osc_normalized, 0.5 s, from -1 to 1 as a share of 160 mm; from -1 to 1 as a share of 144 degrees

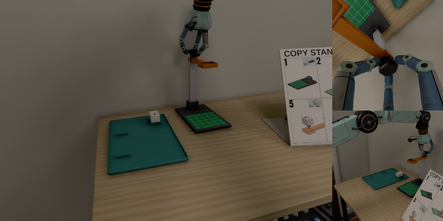R 757 -89 254, 32 5 -95, 89 34 32, 34, tips 0 -24 145, 24 10 146, -20 15 146. Base. Camera -3 222 355, 89 -23 -39, -26 -96 -4

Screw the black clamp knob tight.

[0.000, 0.001, -0.007, 0.071, 0.012, -0.213, 0.74, 0.000, 0.036, -0.015, -0.075, -0.005, -0.042, 0.033, -0.047, -0.030, 0.000, 0.000, 0.000]
